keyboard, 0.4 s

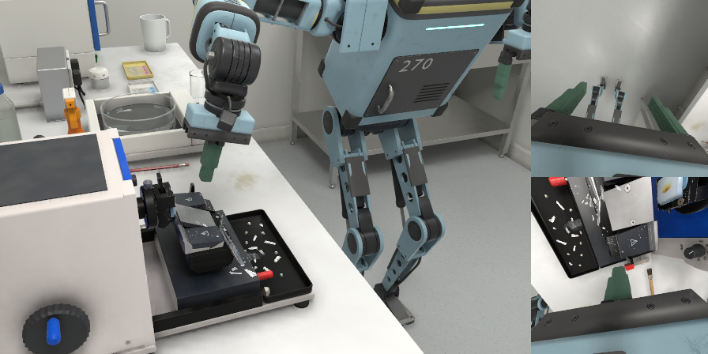R -94 459 801, -24 97 -10, -91 -26 -33, 0. L 538 362 1007, 0 100 0, -94 0 -35, 110. Camera 615, 1 50 87, 100 -3 0

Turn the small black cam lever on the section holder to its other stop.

R> a21 f7 s9
